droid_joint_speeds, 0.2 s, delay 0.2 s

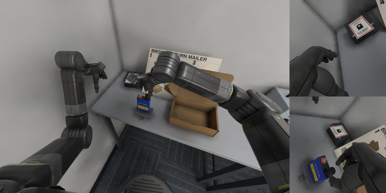R joints 77 17 -68 107 51 -89 54, 456 40 190, 0 0 -100, 90 45 0, 18, tips 15 24 124, 15 70 125, 7 43 74, -10 39 65, -22 39 58. L joints 41 14 6 106 15 -110 -2, 521 307 165, 0 0 -100, -100 0 0, 96, tips 15 12 123, 21 -106 124, 4 -106 125, -13 -107 122, -28 -104 102. Torso joints 330. Base. Camera 81 11 562, 68 8 -73, 11 -99 0

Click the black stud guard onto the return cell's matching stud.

[-0.06, 0.04, -0.12, 0.02, -0.08, 0.11, 0.04, 0.82, 0.000, 0.000, 0.000, 0.000, 0.000, 0.000, 0.000, 0.000, 0.000, 0.000, 0.000, 0.000, 0.000, 0.000, 0.000, -0.02, 0.00, 0.00, -0.01, 0.00, 0.02, 0.00, 0.00, 0.000, 0.000, 0.000, 0.000, 0.000, 0.000, 0.000, 0.000, 0.000, 0.000, 0.000, 0.000, 0.000, 0.000, 0.000, 0.007, 0.000, 0.000, 0.00]
